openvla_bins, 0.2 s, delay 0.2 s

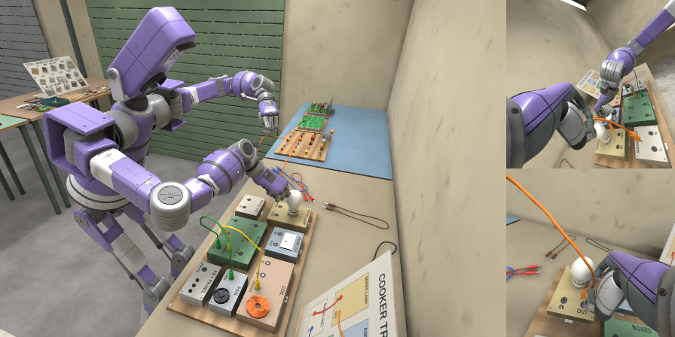R 86 102 991, 14 69 71, 87 26 -43, 0, tips 17 36 106, 20 52 108, 7 45 63, -10 43 56. L 51 -113 1035, 6 99 13, -14 -12 98, 0, tips 17 -40 107, 19 -53 108, 6 -45 63, -10 -43 56. Base. Camera 694, 1 -86 -50

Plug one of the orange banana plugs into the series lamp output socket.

128 133 131 128 128 128 0 128 128 128 128 128 128 128 128 128 128 128 128 128 128 128 126 128 128 0 128 128 128 128 128 128 128 128 128 128 128 128 128 128 128
